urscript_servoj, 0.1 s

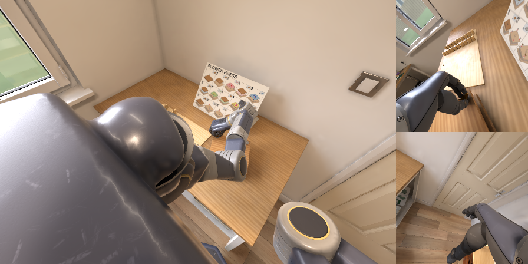R joints -46 68 81 127 -41 -98 -67, 421 -257 1134, 0 0 -100, 100 0 0, 96, tips 15 -12 123, 21 106 124, 4 106 125, -13 107 122, -28 104 102. L joints 8 46 41 41 -65 -87 103, 468 490 888, 0 0 -100, 67 -74 0, 7, tips 14 -36 125, 23 -57 125, 6 -59 125, -10 -43 56, -22 -42 51. Torso joints 730. Base. Head 58 50. Camera 75 66 1586, 34 54 -77, 85 -53 0
servoj([-0.8090, 1.1857, 1.4062, 2.2129, -0.7130, -1.7140, -1.1700]) # right
rq_move(0) # right
set_thumb([0.015, -0.012, 0.123]) # right
set_index([0.021, 0.106, 0.124]) # right
set_middle([0.004, 0.106, 0.125]) # right
set_ring([-0.013, 0.107, 0.122]) # right
set_little([-0.028, 0.104, 0.102]) # right
servoj([0.1318, 0.8020, 0.7094, 0.7106, -1.1333, -1.5251, 1.8011]) # left
rq_move(236) # left
set_thumb([0.014, -0.036, 0.125]) # left
set_index([0.023, -0.057, 0.125]) # left
set_middle([0.006, -0.059, 0.125]) # left
set_ring([-0.010, -0.043, 0.056]) # left
set_little([-0.022, -0.042, 0.051]) # left
set_torso([0.730])
set_base([0.000, 0.000, 0.0000])
set_head([1.0097, 0.8731])

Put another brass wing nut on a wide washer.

servoj([-0.8097, 1.1857, 1.4057, 2.2124, -0.7137, -1.7135, -1.1690]) # right
servoj([0.1338, 0.8024, 0.7094, 0.7064, -1.1339, -1.5231, 1.8026]) # left
rq_move(226) # left
set_thumb([0.014, -0.033, 0.125]) # left
set_index([0.023, -0.060, 0.125]) # left
set_middle([0.006, -0.061, 0.125]) # left
set_ring([-0.010, -0.043, 0.057]) # left
set_base([0.000, 0.000, 0.0003])
